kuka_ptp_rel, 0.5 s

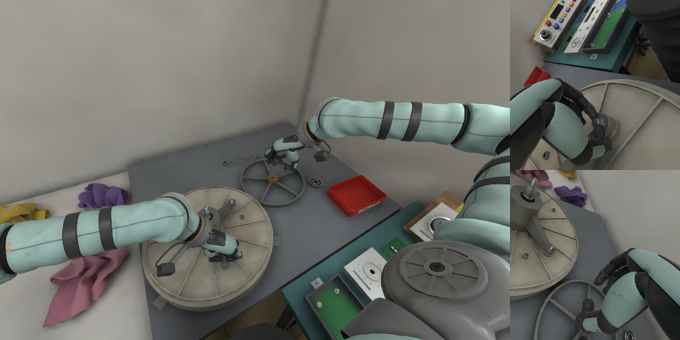R joints 52 102 -50 121 112 -49 13, 431 -324 191, 0 0 -100, 82 57 0, 13, tips 14 22 91, 14 57 91, 5 37 62. L joints 84 26 -85 102 110 -53 -16, 319 -101 67, 0 1 -100, 41 91 1, 3, tips 14 -27 90, 15 -48 92, 5 -36 57. Torso joints 277. Base. Head -30 38. Camera 115 -44 561, 62 -39 -68, -49 -87 4

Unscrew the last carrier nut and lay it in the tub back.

R: PTP_REL {A1 -0.01, A2 0.13, A3 0.02, A4 0.16, A5 -0.05, A6 0.08, A7 0.07}
R: GRIP(12.9)
L: PTP_REL {A1 -4.59, A2 -2.03, A3 0.43, A4 16.64, A5 -46.62, A6 -27.65, A7 99.42}
L: GRIP(0.0)
L: SET_thumb({thumb_x 0.1, thumb_y -3.2, thumb_z -1.7})
L: SET_index({index_x 0.6, index_y 2.5, index_z -2.0})
L: SET_middle({middle_x 0.0, middle_y -0.6, middle_z -3.6})
